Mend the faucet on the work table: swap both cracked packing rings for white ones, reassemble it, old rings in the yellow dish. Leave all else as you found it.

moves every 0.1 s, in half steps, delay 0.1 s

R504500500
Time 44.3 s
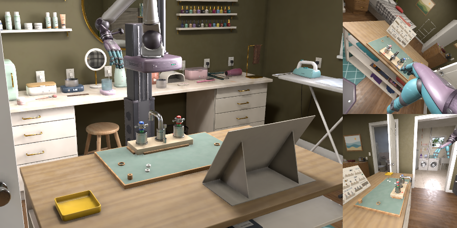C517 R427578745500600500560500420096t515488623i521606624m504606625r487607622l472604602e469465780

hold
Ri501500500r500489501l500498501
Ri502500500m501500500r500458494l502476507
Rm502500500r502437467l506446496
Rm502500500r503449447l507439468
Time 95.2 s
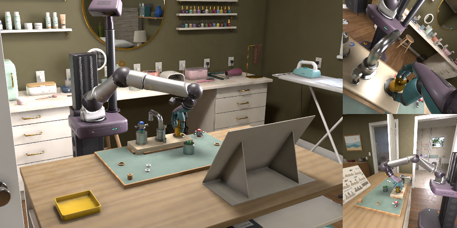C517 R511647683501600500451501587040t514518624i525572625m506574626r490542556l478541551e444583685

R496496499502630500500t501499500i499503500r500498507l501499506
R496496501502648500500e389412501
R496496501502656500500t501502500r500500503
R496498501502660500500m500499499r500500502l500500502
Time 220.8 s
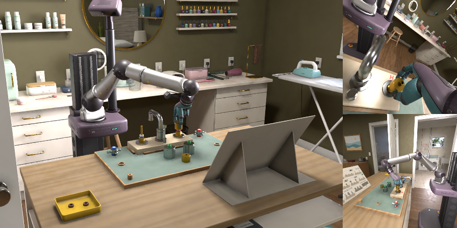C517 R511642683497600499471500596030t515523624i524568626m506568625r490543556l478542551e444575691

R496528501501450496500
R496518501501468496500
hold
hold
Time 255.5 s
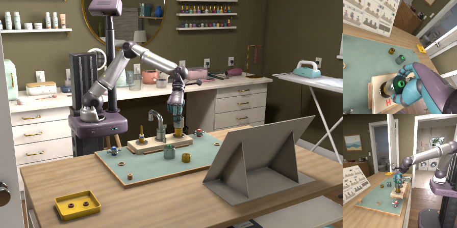C517 R511634682500600500480500402045t515516624i524576625m506575625r490543556l478542551e444559760

R498518500
R498516500t503520497i498490499
R498518500
R498526500
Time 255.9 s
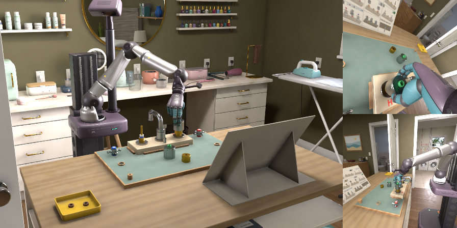C517 R511638682500600500480500402045t516516624i524576625m506575625r490543556l478542551e445560761

R498534500
R498538500
R498534500
R498522500t500519496i499489498
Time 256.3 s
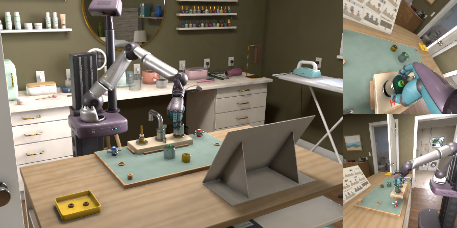C517 R511642682500600500480500402045t517516624i523576626m506575625r490543556l478542551e447561761

hold
R496504501
hold
R496500501
hold
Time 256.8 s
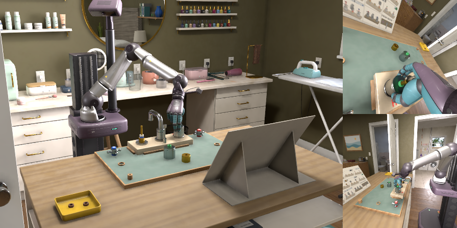C517 R511645682500600500480500402045t516516624i523576626m506575625r490543556l478542551e448562761

Rt500514498i499492499m500494499
Rt500505500i500497500m500498500
Rt500499500i500501500m500501500
Rt500497500i500503500m500503500
Rt500495500i500505500m500505500
R498500500t500492500i500509500m500509500r500498504l500499501
Rt499495500i500507500m500507500r500499503l501498505
Ri500503500r500498507
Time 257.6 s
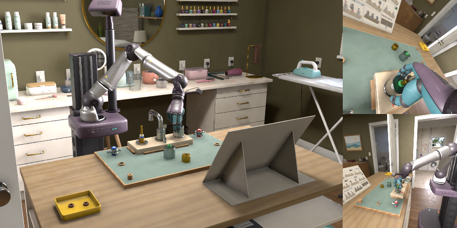C517 R511646682500600500480500402060t516509624i523584626m506583625r490542558l478541552e448562761

R498494500r500500504l500499503
R498472500r500500504l500500502
R499444502r500500502l500500502
R506406509r500500502
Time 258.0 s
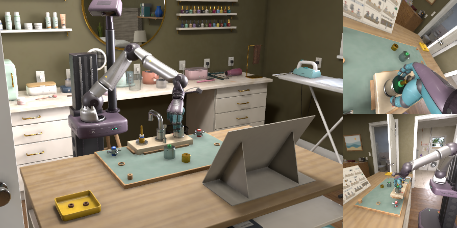C517 R511644682500600500480500402063t515507624i523585626m506585625r490541563l478539557e448562761

R522384521t500505500i500497500m500495500r500499503l501500503
R556400548
R589436574t500505500i500496500m500495500
R615482597500502500500t500504500i500496500m500496500
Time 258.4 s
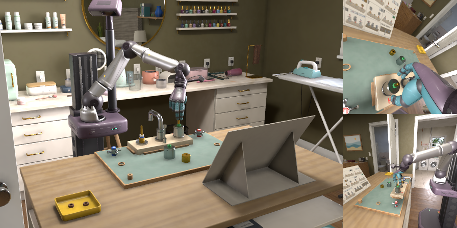C517 R515629686500600500480500402056t515511624i523583626m506581625r490540566l479539560e444559760

R623520603t500504500i500496500
R608566590t500501500i500499500m500499500
R582602570t500507499i500496499m500496499r500500498l500500499
R550614543t500503500i500498500m500499500r500500499
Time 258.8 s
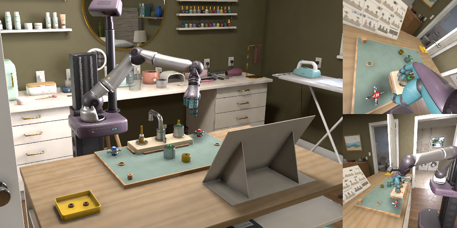C517 R533632700500600499479499402049t515515624i523579626m506578625r490540566l479539560e454568763

R525604525t500510499i500494499m500495499r500500498l500500498e536552520
R509570510t500498500i501500500m500501500r500500501l500500501
Ri500501500l500500501
Rm500503501
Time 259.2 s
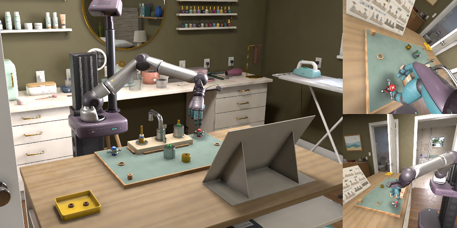C517 R538647704500600500479500402040t515520624i524575625m506575624r490540565l479539559e460577765

hold
R496500501
hold
hold
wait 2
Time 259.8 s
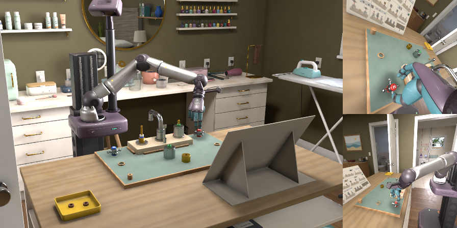C517 R538648704500600500479500402046t515516624i523577625m506578625r490540566l479539560e461578766

R498522499500504500500
R498548499500506500500t500505500i500495500m500495500
R496572499500508500500
R496576501500508500500t500505500i500495500m500495500
R496558501t500504500i500495500m500495500
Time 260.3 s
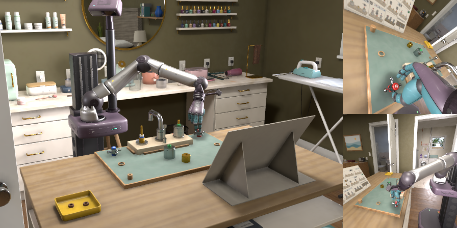C517 R538654704500600500477500403039t515520624i523573625m506574625r490540566l479539560e462580766

R496534501i500495500m500495500
Rt500503500i500495500m500495500
Rt500503500i500495500m500495500
Rt500503500i500495500m500495500
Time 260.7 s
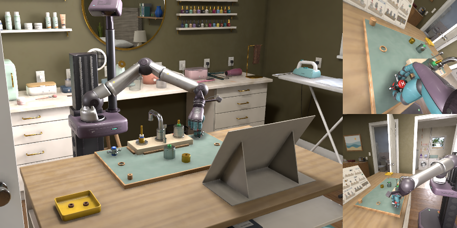C517 R538661704500600500474500403030t515523624i523568625m506568625r490540566l479539560e464583766

Rt500503500i500495500m500495500
Rt500503500i500495500m500495500
Rt500504500i500495500m500495500
Rt500499500i500494500m500495500
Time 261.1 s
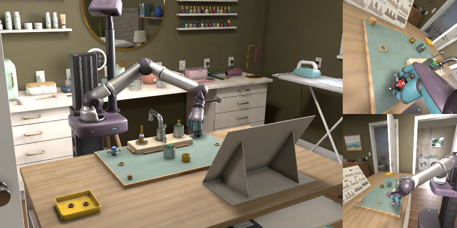C517 R538661704500600500474500403021t515526624i523562626m506562626r490540566l479539560e464583766

Ri500499500m500494500
Rm500494499
Rm500494499
R498494500t500506499i500496499m500498499
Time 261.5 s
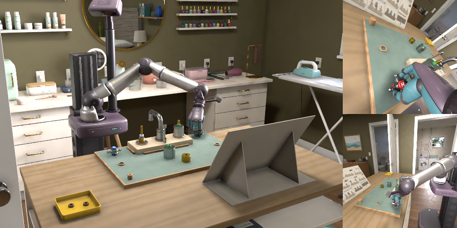C517 R538661704500600500474500403020t515524624i524560626m506557626r490540566l479539560e464583766

R498472499t500513498i499493498m500496498r500500498l500500498
R495442497t501519495i499490497m500493496r500500497
R482398488t501519495m500492495l501500497
R467366477500502498500t502520495i498490497m499490496r500500497
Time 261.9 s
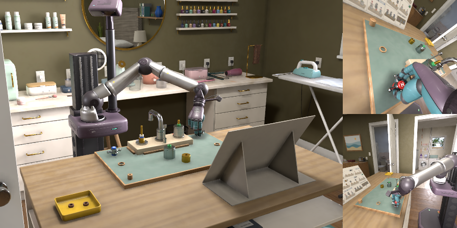C517 R538659704500600500475500403017t515526624i524558625m506556626r490540565l479539558e464582766

R442356457r500500497l501501497
R417364434i498491497
R393394414500502500500r500500497l500500498
R380426403500504502500l500500498
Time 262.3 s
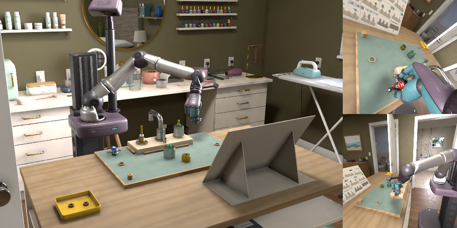C517 R533642700501600500474500403016t515526625i524557626m506556626r491540561l479540556e456571764

R386458409r500500497l500500498
R402478424
R434490451m500492496r499501498l500501498
hold
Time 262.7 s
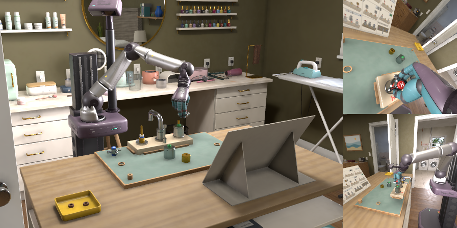C517 R515630685500600500472500404016t515526625i524557626m506556626r491540558l479540553e447561760

R483498490
Rr500501499l500501499
hold
hold
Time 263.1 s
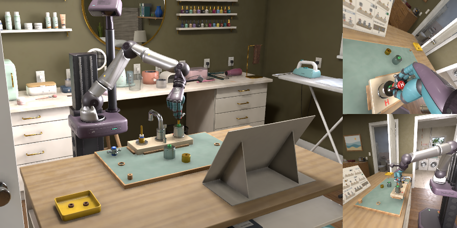C517 R511630682500600500472500404016t515526625i524557626m507556626r490541557l478541552e445559759

Rr500502499
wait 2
R495500497506504492500
R495502495512506489500
R495506495512506489500
R495508497508504492500
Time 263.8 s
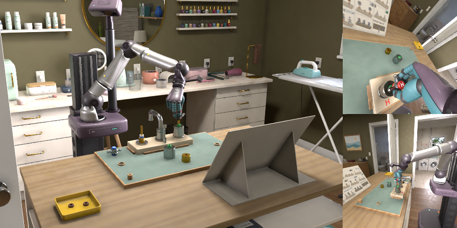C517 R511630682502600502471502404016t515526625i524557626m507556626r490543556l478542551e444558759

R496512499
R496514501
R498518500
R498522500e512512507
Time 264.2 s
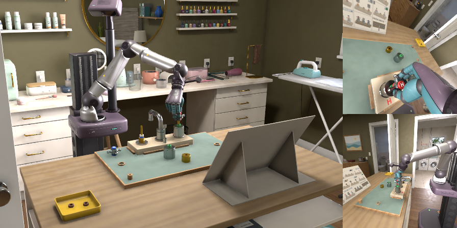C517 R510632681506600505470507405016t515526625i524557626m507556626r490543556l478542551e444558757

R498526500
R498526500
R498520500
hold
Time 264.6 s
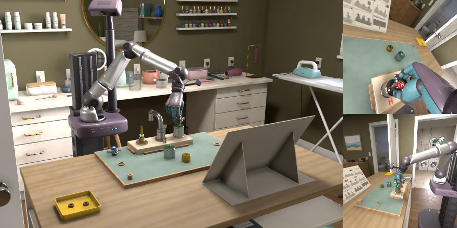C517 R511636681506600505470507405016t515526625i524557626m507556626r490543556l478542551e445559758

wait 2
Rt502515496i499493498m499494497
Rt501505499i500498499m500498499
Rt500499500i500501500m500501500
Rt500497500i500503500m500503500
Rt500495500i500505500m500505500
Rt500488499i501518499m500520499r500498504l500498504
